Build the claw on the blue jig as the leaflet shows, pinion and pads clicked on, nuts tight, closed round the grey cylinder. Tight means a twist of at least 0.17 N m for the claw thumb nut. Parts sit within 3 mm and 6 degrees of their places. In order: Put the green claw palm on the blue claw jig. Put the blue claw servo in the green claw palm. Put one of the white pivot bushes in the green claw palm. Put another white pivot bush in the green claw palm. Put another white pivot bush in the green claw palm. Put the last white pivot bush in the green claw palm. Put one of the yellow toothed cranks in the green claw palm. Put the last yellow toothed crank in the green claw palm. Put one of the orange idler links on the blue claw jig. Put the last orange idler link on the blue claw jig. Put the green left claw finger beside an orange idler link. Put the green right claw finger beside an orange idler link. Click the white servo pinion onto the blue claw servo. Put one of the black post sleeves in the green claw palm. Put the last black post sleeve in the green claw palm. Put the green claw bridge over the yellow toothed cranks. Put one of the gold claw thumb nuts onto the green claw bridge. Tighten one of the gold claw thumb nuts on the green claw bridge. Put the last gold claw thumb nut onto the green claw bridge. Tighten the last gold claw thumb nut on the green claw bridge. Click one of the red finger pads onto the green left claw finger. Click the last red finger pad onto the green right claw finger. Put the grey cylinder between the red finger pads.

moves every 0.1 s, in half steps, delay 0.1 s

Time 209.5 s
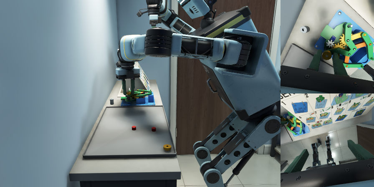C515 R519507591500600499503501600110e549477658 L484573526501600500582499557031e517506458

L501500501500382500500e500488506
L500500500500384500500
L500500500500382500500e500488506
L500500500500382500500
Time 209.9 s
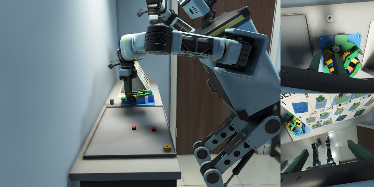C515 R519507591500600499503501600110e549477658 L484573526501600500507500600031e517503458

L499500501500382500500e503484503
L500500500500382500500
L500498500500382500500e503480506
L500500500500382500500
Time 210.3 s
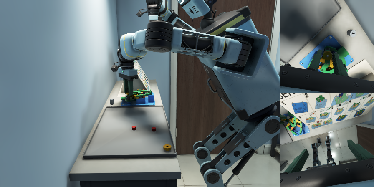C515 R519507591500600499503501600110e549477658 L484573526501600500427501568031e518500459

L499500501500390500500
L500500500500432500500
L500500500499476501500
hold
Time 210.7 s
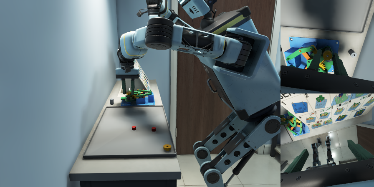C515 R519507591500600499503501600110e549477658 L484573527501600500401501511031e518498460

L500500500
L499500499500508500487
L500500500500550500500e501502496
L500500500501594499500
